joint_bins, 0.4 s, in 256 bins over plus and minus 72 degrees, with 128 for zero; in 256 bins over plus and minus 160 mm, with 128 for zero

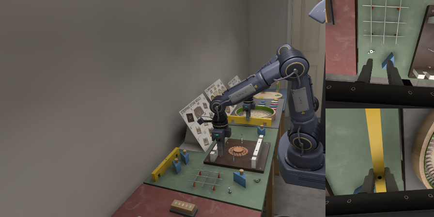R joints 34 22 18 112 -36 47 11, 392 -349 911, 0 0 -100, -7 -100 0, 20. L joints -12 10 -26 106 -17 61 -5, 392 327 1017, 0 0 -100, 0 -100 0, 29. Torso joints 524. Base. Camera 100 1275 1564, 49 -82 -30, -87 -48 -13

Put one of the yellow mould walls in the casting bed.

112 121 139 133 131 140 150 1 128 128 128 128 128 128 128 68 128 128 128 128
